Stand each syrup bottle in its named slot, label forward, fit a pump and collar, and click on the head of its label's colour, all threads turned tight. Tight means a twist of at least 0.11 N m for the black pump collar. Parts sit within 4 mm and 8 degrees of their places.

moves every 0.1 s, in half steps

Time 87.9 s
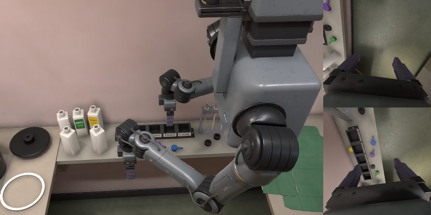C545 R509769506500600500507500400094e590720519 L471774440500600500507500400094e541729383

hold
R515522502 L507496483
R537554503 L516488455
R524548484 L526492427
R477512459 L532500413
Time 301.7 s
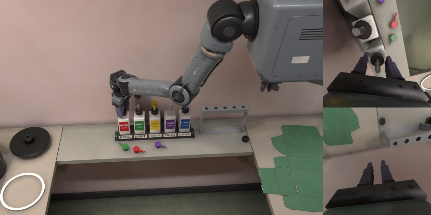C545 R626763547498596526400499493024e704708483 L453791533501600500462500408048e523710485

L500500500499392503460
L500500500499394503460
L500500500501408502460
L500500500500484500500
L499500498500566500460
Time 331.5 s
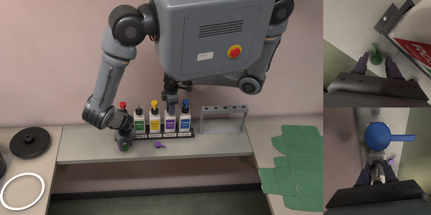C545 R512791538500600500514500401036e593714506 L455833511494599508583500556050e445708451

R499500498499610498500 L498516501500500500460
R499500498499608498500 L500504500500500500460
R500500500500608500500
R500500500500608500500 L499500498500500500461
R500500500500608500500
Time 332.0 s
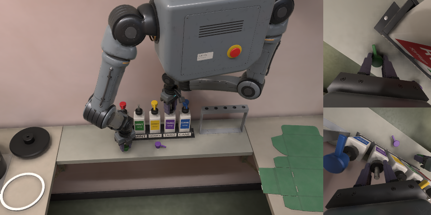C545 R512791538500600500421500438036e591714499 L454834512494599509583500556030e445708452

R500500500500608500500
R502500499499608498500
R502500499499608498500
R500500500500608500500
R500500500502592499512
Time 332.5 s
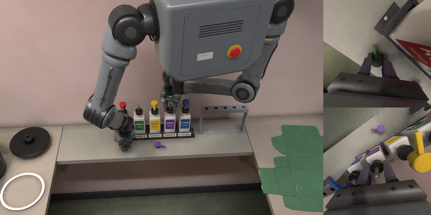C545 R512791537500600499406500535036e584714493 L454834512494599509583500556030e445708452

R500498500501516497500
R500498500499434498500
R503500501500396500500
R503500501500390500500
R500500500498390501500
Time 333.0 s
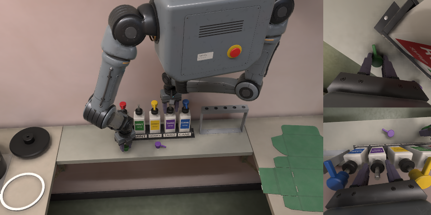C545 R512791537501600500405501469048e588714497 L455834512494599509583500556030e445708452

R498498501498390501500
R500500500500392500500
R501500502501394502500
R500500500498392501500
R500500500498392501500
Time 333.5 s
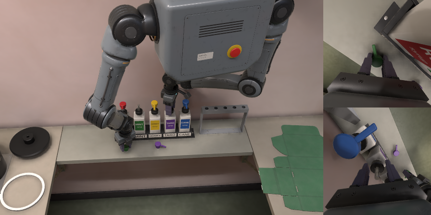C545 R512791537501600500479500402048e592714502 L454834512494599509583500556030e445708452

R500500500498392501500
R502500499498392501460
R500500500500392500460
R500500500500408500460
R500500500498484501500
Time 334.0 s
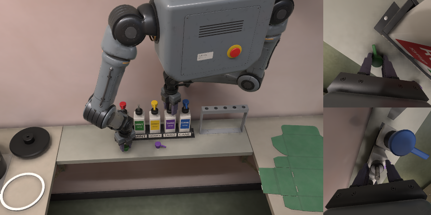C545 R512791538501600500563500423041e592714510 L454834512494599509583500556030e445708452

R499500498498566501500
R499500496500604500464
R499500498502610499500
R500500500500610500500
R500500500500610500500
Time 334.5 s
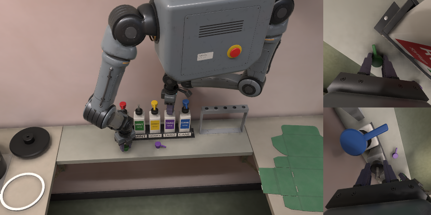C545 R512791537500600499472499404036e592714503 L454834512494599509583500556030e445708452

R500500500500610500500
R500500500500608500500
R500500500502608499500
R500500500501608497500
R500500500499608498500
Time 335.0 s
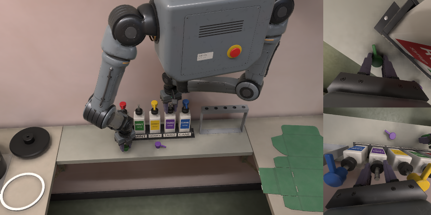C545 R512791537500600499403500476036e588714497 L454834512494599509583500556030e445708452

R500500500500608500500
R503500501501608497500
R503500501501592497512
R503500501499518498500
R502500499499438498500
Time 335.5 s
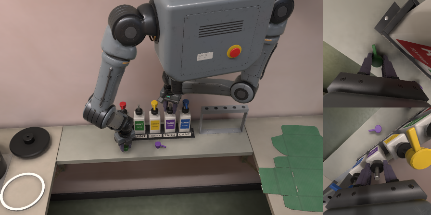C545 R511791537500600499405500530036e583713493 L454834511494599509583500556030e445708452

R503500501500398500500
R503500501500390500500
R500500500500390500500
R500500500500390500500
R500500500500392500500
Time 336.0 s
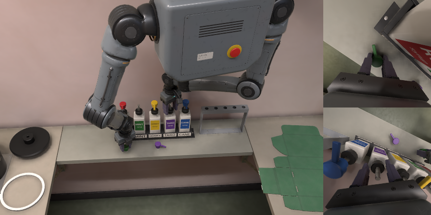C545 R512791537501600500426500433048e590714499 L454834512494599509583500556030e445708452

R498500501498392501500
R500500500498392501500
R500500500499392503500
R500500500499392503500
R500500500500392500460
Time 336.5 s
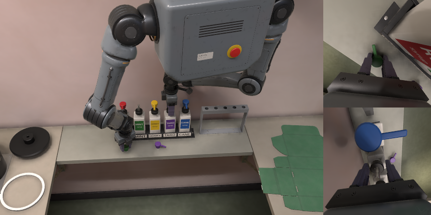C545 R512791537500600500520500402048e592714505 L454834512494599509583500556030e445708452

R500500500500394500460
R500500500498408501460
R500500500498484501500
R499500498500566500460
R499500496500604500500
